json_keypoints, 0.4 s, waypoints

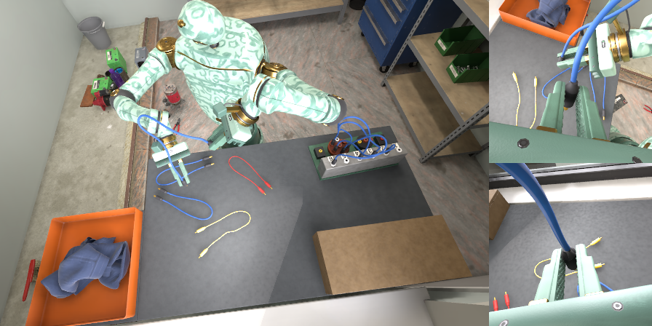R 584 114 292, 57 60 -56, 72 -69 -1, 14. L 492 212 453, 44 -58 -69, -80 -60 0, 14. Base. Camera 771 471 1028, -39 -24 -89, -39 92 -7
{"right": {"points": [515.9, 41.4, 359.7, 571.7, 125.5, 292.6, 596.7, 101.7, 292.4]}, "left": {"points": [439.8, 281.0, 535.4, 478.8, 201.5, 452.7, 506.1, 222.1, 452.7]}, "base": [0.0, 0.0, 0.000]}

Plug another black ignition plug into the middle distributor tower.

{"right": {"points": [520.0, 23.5, 425.7, 591.9, 62.9, 337.5, 599.2, 44.3, 337.4]}, "left": {"points": [473.5, 252.9, 460.0, 520.3, 176.9, 379.1, 536.3, 189.6, 379.1]}, "base": [-0.1, 0.0, 0.000]}
